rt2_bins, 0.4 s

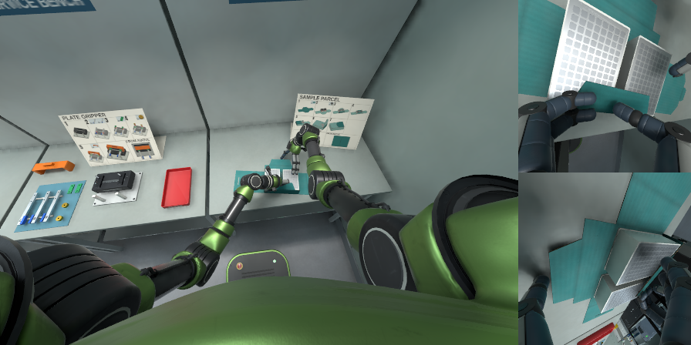R 609 -239 45, -46 30 -84, -89 -21 41, 126, tips 0 -86 139, 12 83 142, -12 83 142. L 479 -155 57, 23 -33 -92, 1 -94 34, 20, tips 0 19 129, 12 -19 131, -12 -17 130. Base. Camera 99 -9 892, 49 -6 -87, -12 -99 0

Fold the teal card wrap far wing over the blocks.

0 123 128 141 132 129 128 0 128 129 128 128 128 128 128 128 128 128 128 128 128 128 128 208 128 128 128 128 129 128 128 127 128 128 128 128
